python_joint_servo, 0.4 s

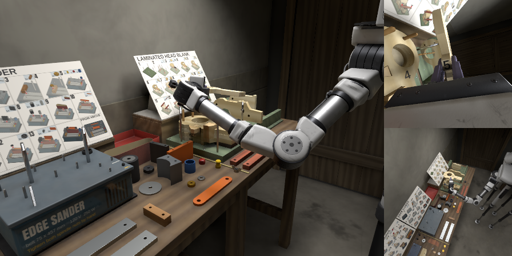R joints -73 50 58 90 61 75 -24, 782 117 1043, 41 -90 -15, 0 -16 99, 18. Torso joints 687. Base. Camera 110 920 1248, 64 -69 -33, -74 -67 -2
arm.servo_j([-1.271, 0.881, 1.018, 1.573, 1.059, 1.312, -0.411])
arm.gripper.move(0.018)
torso.move(0.687)
base.move(0.000, 0.000, 0.000)

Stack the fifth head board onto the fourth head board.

arm.servo_j([-1.248, 0.805, 0.984, 1.334, 0.941, 1.446, -0.222])
arm.gripper.move(0.000)
